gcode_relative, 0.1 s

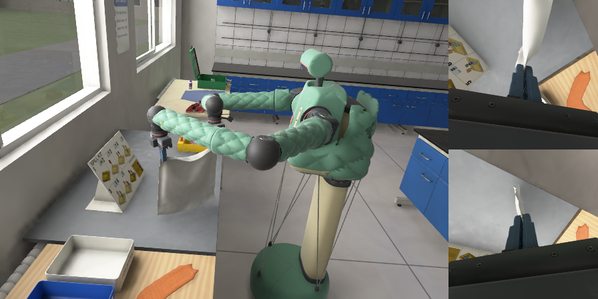R 575 197 331, -7 11 -99, -61 78 13, 2. L 797 374 333, -9 -12 -99, -63 77 -4, 3. Base. Camera 544 1641 978, -1 -91 -42, -100 -2 8

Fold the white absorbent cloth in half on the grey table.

T1 G91 G1 X-5.9 Y-14.6 Z6.8 A1.1 B-0.2 C4.8 S0.0
T2 G91 G1 X-23.6 Y0.0 Z7.9 A-0.3 B1.1 C4.3 S4.9
